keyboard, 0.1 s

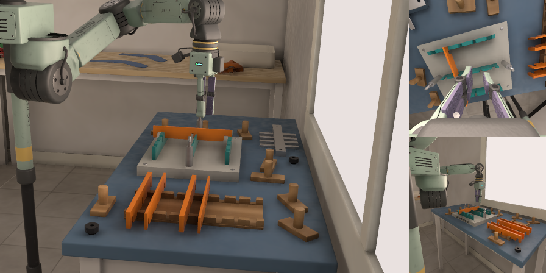R 7 318 1300, 0 100 0, -33 0 -94, 22. Base. Camera 468, 1 29 96, 100 -4 0

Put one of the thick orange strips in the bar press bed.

> a2 s25 e6
